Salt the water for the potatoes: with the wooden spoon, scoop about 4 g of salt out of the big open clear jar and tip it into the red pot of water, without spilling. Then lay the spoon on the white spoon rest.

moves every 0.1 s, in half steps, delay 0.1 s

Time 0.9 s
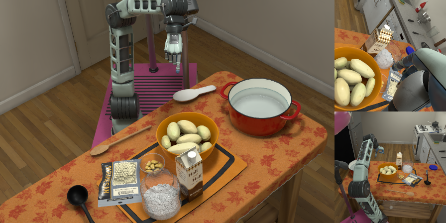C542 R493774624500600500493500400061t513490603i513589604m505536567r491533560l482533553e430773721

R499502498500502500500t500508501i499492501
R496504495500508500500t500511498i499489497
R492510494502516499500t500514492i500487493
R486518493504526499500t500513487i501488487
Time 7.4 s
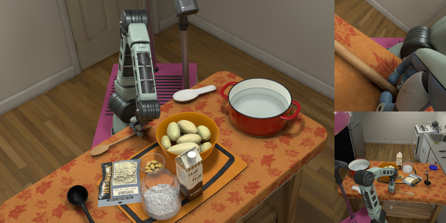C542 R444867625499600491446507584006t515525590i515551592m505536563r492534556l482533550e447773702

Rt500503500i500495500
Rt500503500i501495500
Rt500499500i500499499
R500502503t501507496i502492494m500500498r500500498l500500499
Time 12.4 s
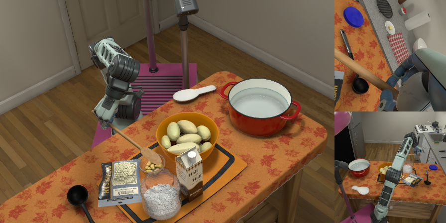C542 R432781547478596518454506411002t515528591i516546592m505538553r491536547l482535543e419779652

R522504435505470503500
R517512458503480503500
R509516480501490502500
R503510495e489502496
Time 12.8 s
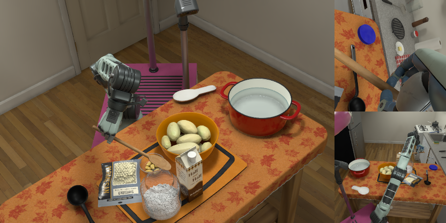C542 R436783533472594518473510404002t515528591i516546592m505538553r491536547l482535543e423787635

R500502500500498500500
hold
hold
R500498500501498502500
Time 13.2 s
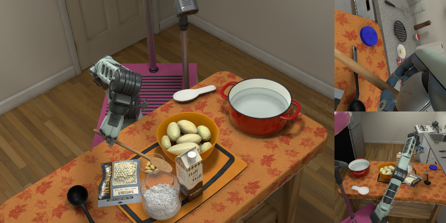C542 R436784532471594517476510404002t515528591i516546592m505538553r491536547l482535543e421788635

R497496497504494505500
R497498490506490511500
R496500485511486517500
R500508484512484521500
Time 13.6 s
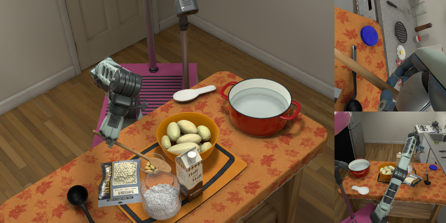C542 R436784531466592519479512403002t515528591i516546592m505538553r491536547l482535543e423790632

R505518488510486525500
R510536497505492525500
R516554500501498523500
R518554503499500521500
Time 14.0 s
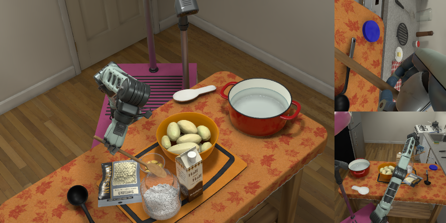C542 R436789528449583522486517402002t515528591i516546592m505538553r491536547l482535543e426791629

R525548502501500520500
R535534502501500523500
R543522501500500526500
R544518500500500526500
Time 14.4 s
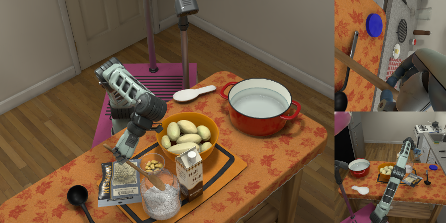C542 R441799528435573522483515403002t515528591i516546592m505538553r491536547l482535543e428790632

R540522501501500523500
R530526501500500516500
R518526503498500504500e501504494
R513524503498500491500
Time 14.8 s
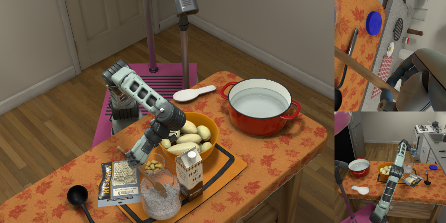C542 R449804527424561522481512403002t515528591i516546592m505538553r491536547l482535543e435792630

R507520502496502483500
R504514502496502480500
R504510502496502480500
R503506503496502480500
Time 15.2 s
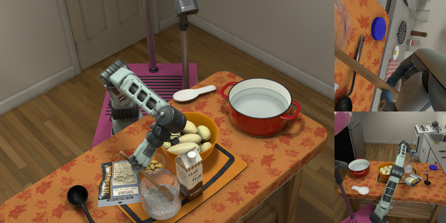C542 R451810527431569521481512402002t515528591i516546592m505538553r491536547l482535543e432791630

R503504503496502480500
R500504503496502480500
R501504502497500481500
R501502502497500481500
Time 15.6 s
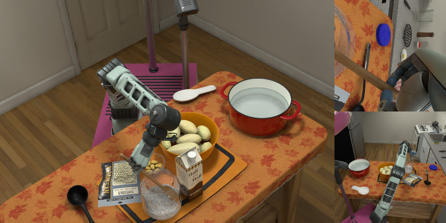C542 R452812527443579520482512402002t515528591i516546592m505538553r491536547l482535543e429790631

R500504503497502481500
R500506503498502486500
R500508503500500487500
R500508503499500490500
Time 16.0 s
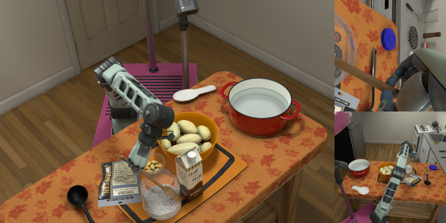C542 R452814527453586520482512402002t515528590i515546592m505538553r491536547l482535543e426789633

R500506503498500491500
hold
hold
R501500502
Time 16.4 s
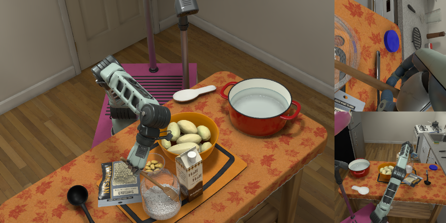C542 R452815527458589519483513402002t515528590i515546592m505538553r491536547l482535543e424788634

hold
hold
hold
hold
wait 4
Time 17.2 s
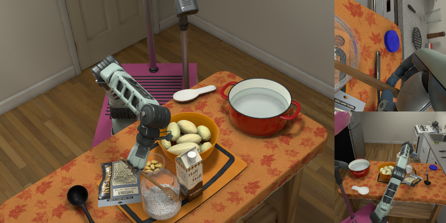C542 R452816527458589519483513402002t515528590i515546592m505538553r491536547l482535543e424788634

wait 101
Rt503519488i505481485
hold
hold
hold
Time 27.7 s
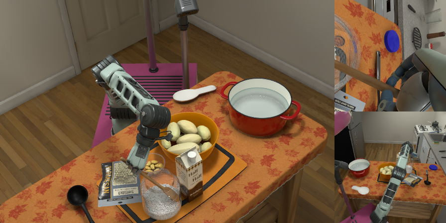C542 R452816527458589519483513402002t515528590i515546592m505538553r491536547l482535543e424788634

hold
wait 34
R496486501502502499500
R488474502504502499500
R483466501503502503500
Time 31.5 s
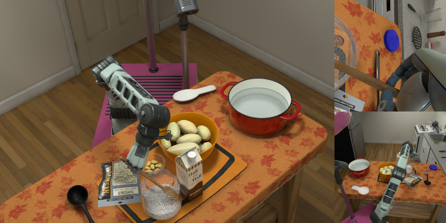C542 R452814527458589520482514403002t515528590i515546592m505538553r491536547l482535543e424788634

R481462503502502509500
R490464503502502514500
R500468503501502520500
R508480501501500523500
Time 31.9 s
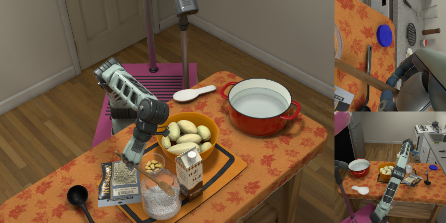C542 R449807527452585522480514403002t515528591i515546592m505538553r491536547l482535543e426790632

R511494501501500523500
R514512501500500516500
R518524503499500508500e505506493
R514528501500500500500
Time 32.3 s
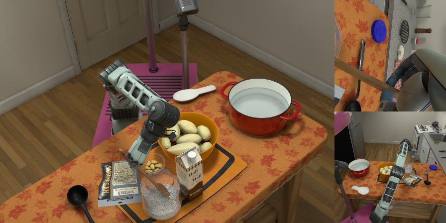C542 R451807527441577523478511403002t515528591i515546592m505538553r491536547l482535543e431791630

R507526502501500492500
R503518503500500487500
R503512503500500487500
R504508502500500487500
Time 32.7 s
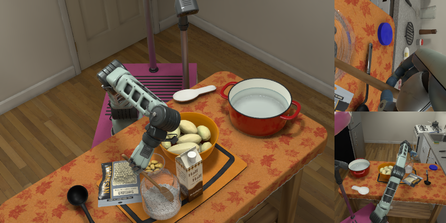C542 R453813527445580523479513403002t515528591i515546592m505538553r491536547l482535543e429791630

R504508502498500488500
R500510503498500488500
R500510503500500487500
R498508501500500487500
